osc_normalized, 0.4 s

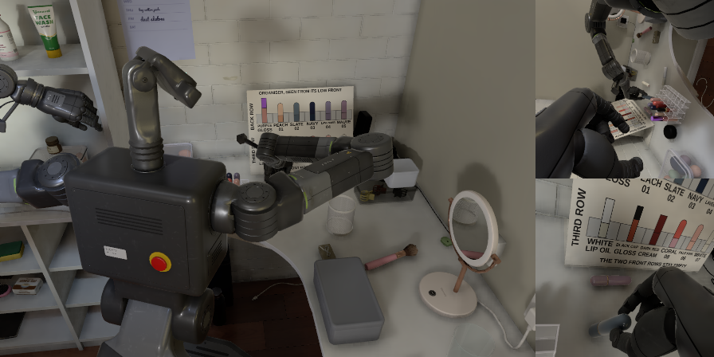R 509 -135 74, 4 19 -98, 97 -22 -1, 6, tips 15 31 124, 15 62 126, 6 43 73, -10 40 64, -21 40 58. L 240 283 351, 59 -11 -80, 4 99 -10, 20, tips 15 -22 125, 16 -71 126, 6 -43 74, -10 -40 66, -21 -39 59. Base. Camera -565 -414 862, 79 21 -58, 26 -97 -1

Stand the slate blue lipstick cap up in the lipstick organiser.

[-0.004, 0.008, 0.065, -0.001, 0.001, 0.014, 1.00, 0.005, 0.048, -0.011, 0.007, -0.041, -0.016, 0.000, 0.001, -0.022, 0.000, 0.000, -0.017, -0.002, 0.000, -0.013, 0.000, 0.000, 0.000, 0.000, 0.000, 0.000, 0.58, 0.000, 0.000, 0.000, 0.000, 0.000, 0.000, 0.000, 0.000, 0.000, 0.000, 0.000, 0.000, 0.000, 0.000, 0.000, 0.000, 0.000, 0.000]
